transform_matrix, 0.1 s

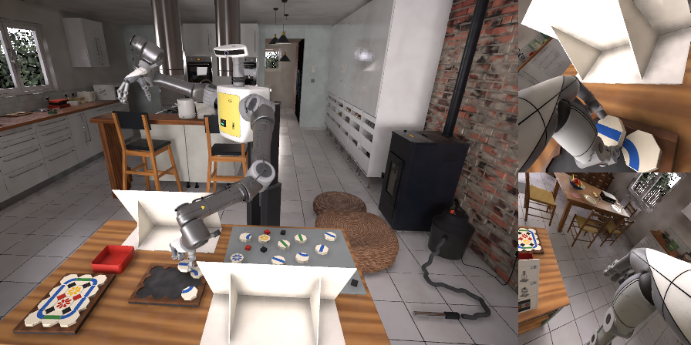R 551 -120 1444, 0 0 -100, 100 0 0, 104, tips 9 -10 133, 25 112 135, 7 113 135, -11 113 131. L 607 456 907, 0 -8 -100, -15 99 -8, 32, tips 13 -17 134, 16 -80 135, 7 -49 67, -11 -46 60. Base. Camera 893 1290 1609, -56 -74 -37, -80 60 1
right matrix: 0.000 1.000 -0.002 0.551 1.000 0.000 -0.003 -0.120 -0.003 -0.002 -1.000 1.444; gripper: 0.104; thumb: 0.009 -0.010 0.133; index: 0.025 0.112 0.135; middle: 0.007 0.113 0.135; ring: -0.011 0.113 0.131
left matrix: -0.989 -0.150 0.004 0.607 -0.149 0.986 -0.077 0.456 0.008 -0.077 -0.997 0.907; gripper: 0.032; thumb: 0.013 -0.017 0.134; index: 0.016 -0.080 0.135; middle: 0.007 -0.049 0.067; ring: -0.011 -0.046 0.060
base: 0.000 0.000 0.000

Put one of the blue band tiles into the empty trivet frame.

right matrix: 0.000 1.000 -0.003 0.550 1.000 0.000 -0.002 -0.119 -0.002 -0.003 -1.000 1.444
left matrix: -0.989 -0.146 0.007 0.612 -0.146 0.986 -0.074 0.452 0.004 -0.075 -0.997 0.900; gripper: 0.016; thumb: 0.013 -0.026 0.133; index: 0.017 -0.072 0.134; middle: 0.007 -0.048 0.067
